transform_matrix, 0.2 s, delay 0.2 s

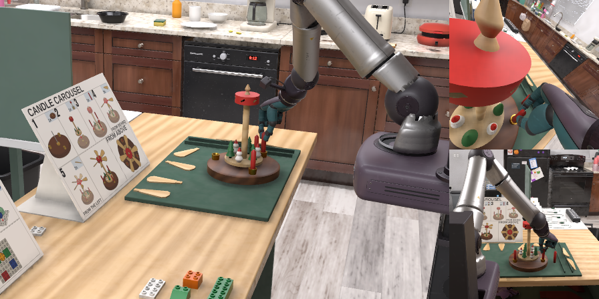R 477 -288 106, 12 13 -98, 71 -71 0, 3, tips 15 33 124, 16 57 126, 7 45 62, -10 43 56, -22 42 51. Base. Camera -16 1450 689, 31 -89 -33, -94 -35 4
matrix: 0.697 0.707 0.123 0.477 0.695 -0.707 0.129 -0.288 0.178 -0.004 -0.984 0.106; gripper: 0.003; thumb: 0.015 0.033 0.124; index: 0.016 0.057 0.126; middle: 0.007 0.045 0.062; ring: -0.010 0.043 0.056; little: -0.022 0.042 0.051
base: 0.000 0.000 0.000

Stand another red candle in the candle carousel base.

matrix: 0.696 0.707 0.123 0.477 0.696 -0.707 0.128 -0.288 0.178 -0.004 -0.984 0.098; gripper: 0.000; thumb: 0.016 0.041 0.122; index: 0.017 0.049 0.122; ring: -0.010 0.044 0.055; little: -0.021 0.041 0.051
